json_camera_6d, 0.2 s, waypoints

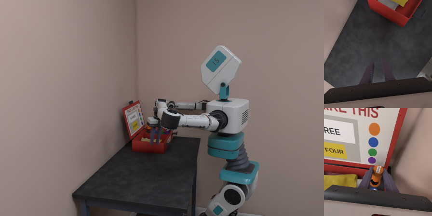R -117 123 2100, -77 57 29, 22 -18 96, 37. L -48 219 1492, -17 94 30, 88 0 48, 29. Base. Camera 669, 0 -98 -19
{"right": {"position": [-0.117, 0.123, 2.100], "rotation": [-0.602, -0.799, -0.013, 0.223, -0.184, 0.957], "gripper": 0.037}, "left": {"position": [-0.048, 0.219, 1.492], "rotation": [-0.454, -0.347, 0.821, 0.875, -0.001, 0.484], "gripper": 0.029}, "base": [0.000, 0.000, 0.000]}

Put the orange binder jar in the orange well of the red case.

{"right": {"position": [-0.119, 0.141, 2.104], "rotation": [-0.600, -0.800, -0.010, 0.227, -0.181, 0.957], "gripper": 0.027}, "left": {"position": [-0.048, 0.218, 1.491], "rotation": [-0.454, -0.347, 0.821, 0.875, -0.002, 0.483], "gripper": 0.029}, "base": [0.000, 0.000, 0.000]}
